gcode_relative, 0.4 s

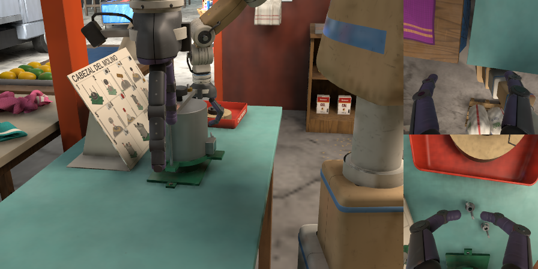R 375 -524 29, 0 0 -100, -98 19 0, 33, tips 0 -25 130, 0 24 130. L 392 338 329, 0 0 -100, 0 -100 0, 126, tips 0 75 146, 0 -74 147. Base. Camera 327 846 522, 4 -93 -36, -100 -3 -3

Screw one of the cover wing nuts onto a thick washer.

T1 G91 G1 X0.5 Y0.0 Z-10.1
